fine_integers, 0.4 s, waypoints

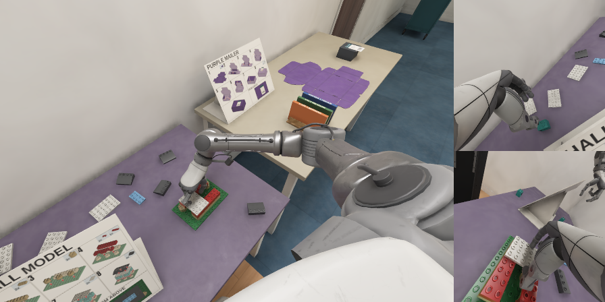R 515 -158 63, -5 7 -100, -32 94 9, 28, tips 15 21 123, 17 82 124, 7 48 67, -11 47 61. L 538 379 249, -2 -1 -100, -100 0 2, 42, tips 14 -22 134, 26 -80 135, 7 -80 135, -11 -44 72. Base. Camera 121 -41 779, 55 -36 -75, -54 -84 0
51520,-15768,6337,5018,-30625,-1253,2841,1472,2061,12265,1747,8208,12438,686,4835,6742,-1089,4665,6063,53793,37852,24930,22041,-22140,-119,4165,1392,-2201,13367,2568,-7979,13516,687,-7991,13540,-1068,-4364,7159,0,0,0

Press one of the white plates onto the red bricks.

52531,-16414,7937,5064,-30981,-53,2551,1472,2161,12265,1647,8007,12387,686,4656,7742,-1084,4344,6919,53783,37843,24942,22041,-22139,-117,4237,1398,-2134,13383,2613,-7981,13513,687,-8018,13508,-1148,-4364,7116,11,3,0
